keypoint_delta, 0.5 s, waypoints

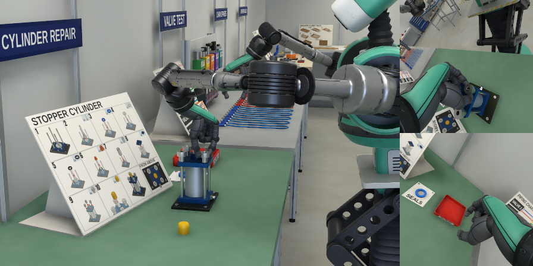R 112 294 1868, 0 100 0, -98 0 21, 23, tips 15 20 124, 15 73 125, 6 44 75, -10 40 66, -22 39 60. L 12 380 1464, -1 100 -1, -77 -1 -64, 9, tips 13 -30 124, 16 -64 125, 6 -43 72, -10 -40 64, -21 -39 58. Base. Camera 525, 0 22 98, 100 0 0

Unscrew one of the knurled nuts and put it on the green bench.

R500500500496499500505500499t500500500i500499500m501500500r500500500l500500500 L499500497528499499475499501t504484495i503515496m500500494r500500494l501500497 B500500500
